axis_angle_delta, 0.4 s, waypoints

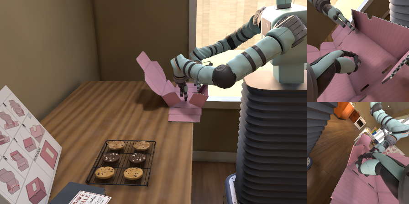R 402 -127 820, 2 18 -98, 10 98 19, 0, tips 28 66 79, 24 94 101, 4 33 53. L 471 70 825, 0 27 -96, 0 96 27, 0, tips 28 -65 80, 24 -93 102, 4 -33 54. Base. Camera 423 1488 1378, 13 -92 -37, -99 -12 -3

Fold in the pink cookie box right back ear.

right position: 4.2 -7.3 1.4; rotation: -0.81 0.16 -0.56 6.6; gripper: 0.0; thumb: 0.0 0.0 0.0; index: 0.0 -0.1 0.1; middle: 0.0 0.0 0.0
left position: 0.0 0.0 -0.9; rotation: 0.99 -0.06 0.14 2.2; thumb: -0.1 -0.1 0.0; index: -0.1 -0.7 -0.5; middle: 0.0 0.0 0.0
base: 0.0 0.0 0.0
